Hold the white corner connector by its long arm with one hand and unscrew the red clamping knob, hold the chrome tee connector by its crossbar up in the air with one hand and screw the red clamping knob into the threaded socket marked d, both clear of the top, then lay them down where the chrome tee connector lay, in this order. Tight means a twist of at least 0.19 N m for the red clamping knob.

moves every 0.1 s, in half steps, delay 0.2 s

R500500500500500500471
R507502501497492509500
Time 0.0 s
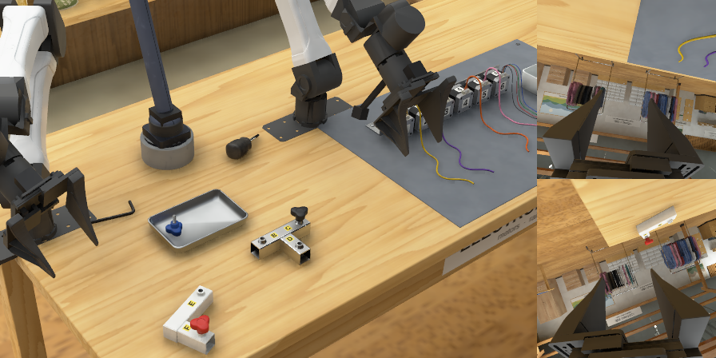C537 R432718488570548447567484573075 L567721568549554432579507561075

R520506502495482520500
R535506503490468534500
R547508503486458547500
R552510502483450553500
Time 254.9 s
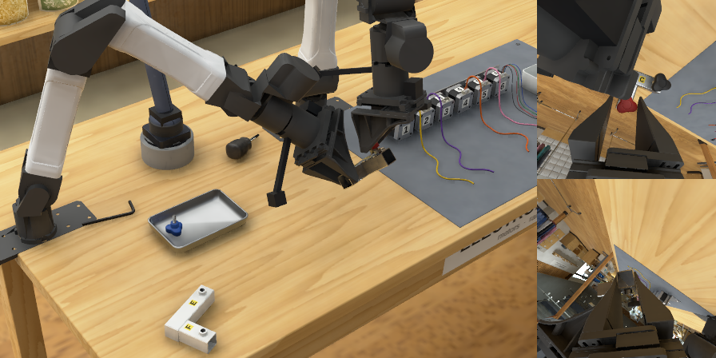C537 R536724546580558512442571540025 L542711552510595469540525588040

L500494497437414556500
L501496499442422553500
L503498500455440540500
L501500501471462525485
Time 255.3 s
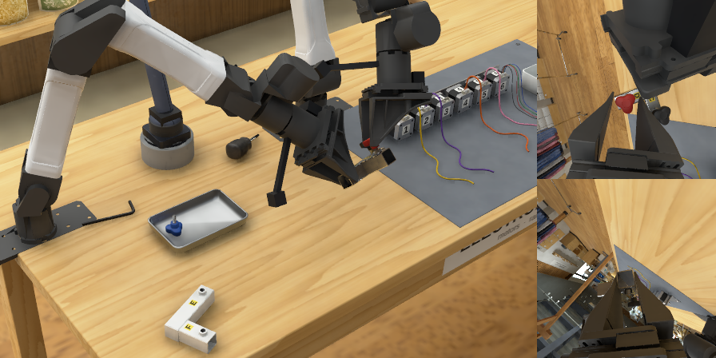C537 R536724546580558512442571540025 L543709551506575434469564571040

L500500500499498501500
L499504501525532479500
L494508500547564459500
L497508503560582447500
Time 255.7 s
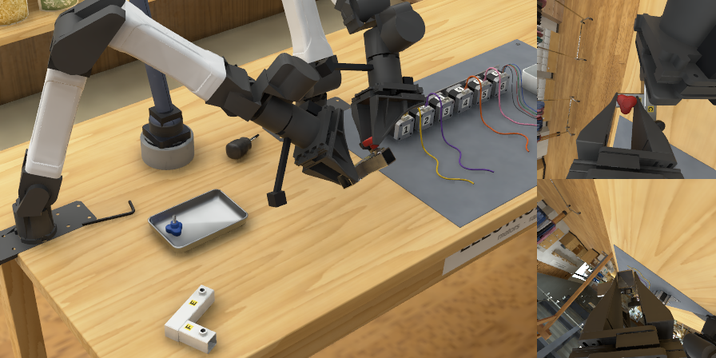C537 R536724546580558512442571540025 L543709551509567427451567556028

L499508504567590442496
L502506507566590444500
L503506506563586447500
L504504504558580450500
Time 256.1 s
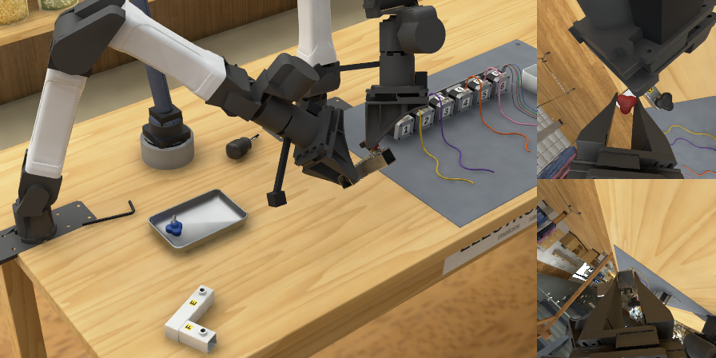C537 R536724546580558512442571540025 L542711552505590456516543589028

L506502503545562460500
L504500501527540474512
L500500497500504497500
L498498493475468521500
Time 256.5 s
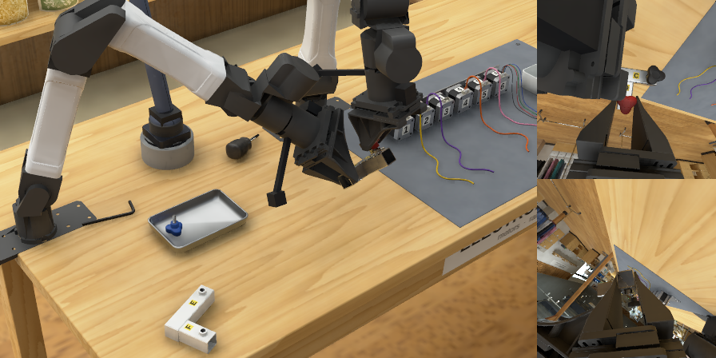C537 R536724546580558512442571540025 L543711553520597485564499577029

L497496492453438541500
L497494494440420550500
L498492496434410556500
L497492494433408558500
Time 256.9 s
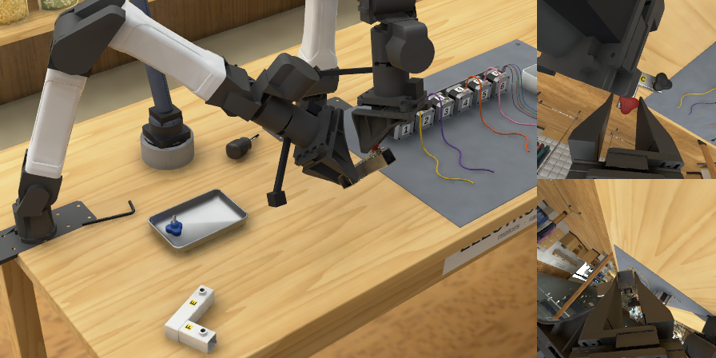C537 R536724546580558512442571540025 L543711552509595470540524588040

L500492497437416556500
L503496500442424550500
L501498501455440540500
L501500501473462526485
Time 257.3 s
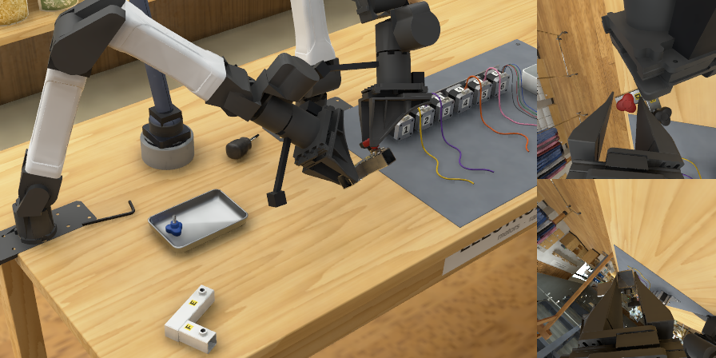C537 R536724546580558512442571540025 L543709551505575434470564570040

L501500501499498501500
L496504502525534479500
L493508504548564460500
L496508507562582448500
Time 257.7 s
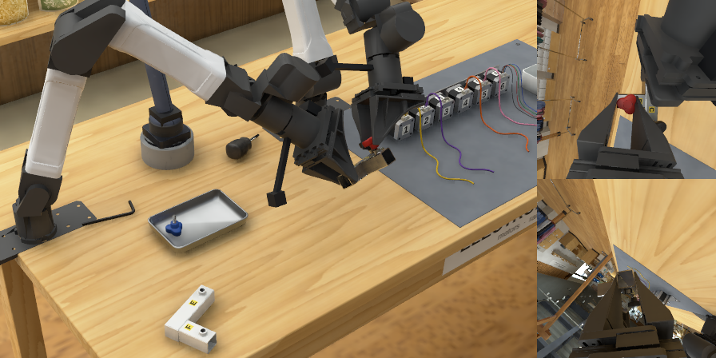C537 R536724546580559512442571540025 L543709551510567426452568555027

L500508508566588444500
L502508510567592442500
L506508508564588443500
L507506507559582446500
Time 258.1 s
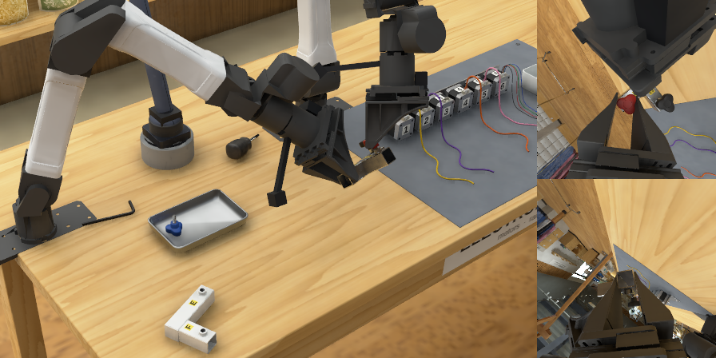C537 R536724546580558512442571540025 L542710552504590456514543589027

L507504504545564457500
L507502501527540474513
L503500497501504499500
L500498494477468519500
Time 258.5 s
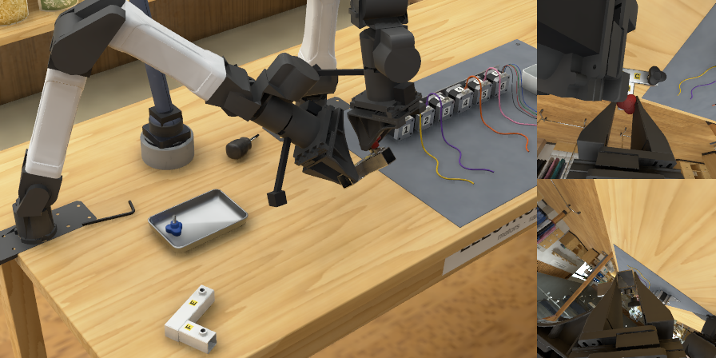C537 R536724546580558512442571540025 L542711553520597484564500577028

L497496494453438538500
L498494496440418550500
L500492494434410556500
L500490494433410558500
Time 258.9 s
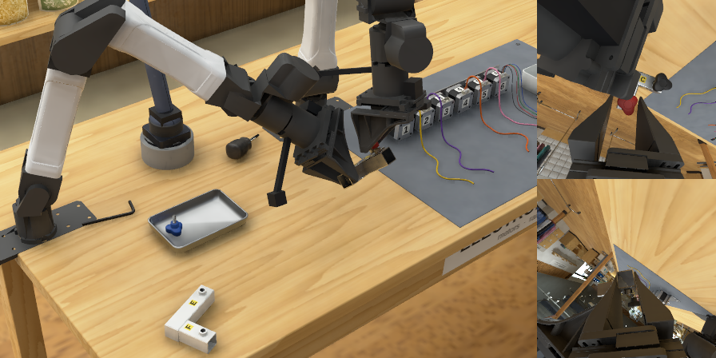C537 R536724546580558512442571540025 L542711552510595469540524588040

L501492496436414557500
L503494497440420553500
L501498499456440541500
L501500501471460528500
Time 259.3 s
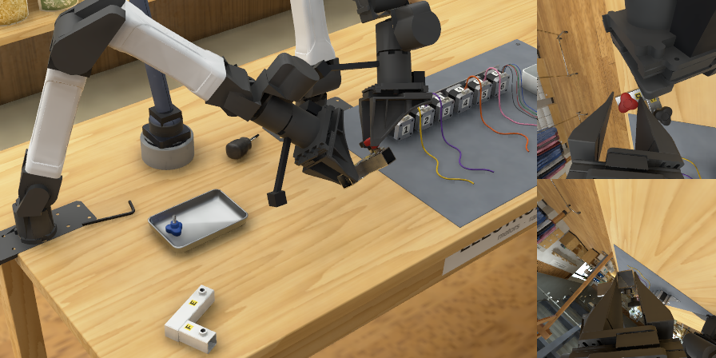C537 R536724546580558512442571540025 L543709551506575434469564570040

L501500501485480513500
L503502503493492504500
L501500501
hold
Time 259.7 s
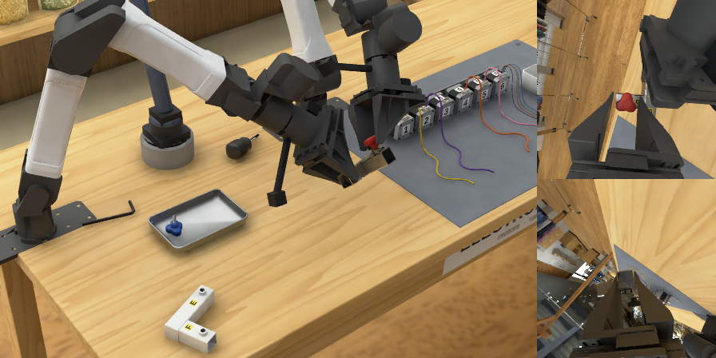C537 R536724546580558512442571540025 L543709551512563424443567547040

L499502501501502499485
L499504501515520487500
L499504501530540473500
L494504500548566460500
